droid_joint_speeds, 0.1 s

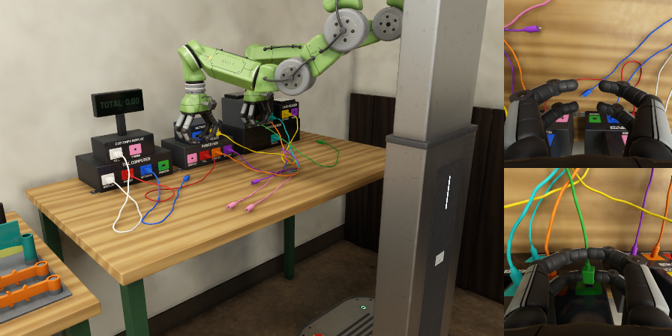R joints -25 24 36 26 34 -105 -34, 560 28 118, -1 1 -100, -2 100 1, 0, tips 18 -5 131, 18 5 131, -18 13 129, -18 -13 130. L joints 28 -14 50 69 49 -134 -68, 420 386 147, 0 0 -100, -1 100 0, 27, tips 18 21 131, 18 -21 131, -18 -21 131, -18 21 131. Torso joints 840. Base. Camera -665 1097 477, 72 -62 -31, -65 -76 -2

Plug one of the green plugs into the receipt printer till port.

[-0.04, -0.34, 0.27, 0.15, 0.04, -0.10, 0.09, 1.00, 0.000, 0.000, 0.000, 0.000, 0.000, 0.000, 0.000, 0.000, 0.000, 0.000, 0.000, 0.000, 0.01, -0.03, 0.02, 0.02, 0.01, -0.01, 0.00, 0.79, 0.000, 0.000, 0.000, 0.000, 0.000, 0.000, 0.000, 0.000, 0.000, 0.000, 0.000, 0.000, 0.000, 0.000, 0.000, 0.00]
